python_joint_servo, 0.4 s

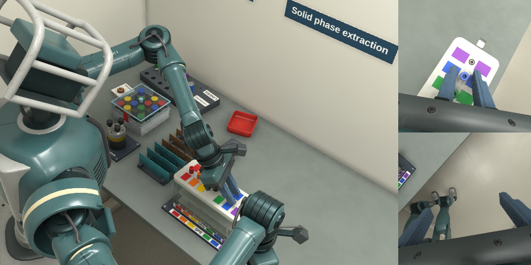R joints 102 77 -81 110 -80 108 -145, 381 -380 277, 0 0 -100, 0 -100 0, 110. L joints 104 10 -109 101 -109 52 62, 470 -93 167, 41 -35 -84, -64 -77 1, 25. Torso joints 443. Base. Camera 59 -855 1188, 27 68 -68, 95 -32 6
right.servo_j([1.778, 1.343, -1.419, 1.924, -1.403, 1.885, -2.531])
right.gripper.move(0.110)
left.servo_j([1.810, 0.175, -1.902, 1.769, -1.908, 0.907, 1.086])
left.gripper.move(0.025)
torso.move(0.443)
base.move(0.000, 0.000, 0.000)

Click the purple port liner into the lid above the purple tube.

right.servo_j([1.777, 1.342, -1.420, 1.924, -1.404, 1.884, -2.530])
left.servo_j([1.892, 0.306, -1.884, 1.858, -1.838, 0.949, 1.076])
left.gripper.move(0.028)
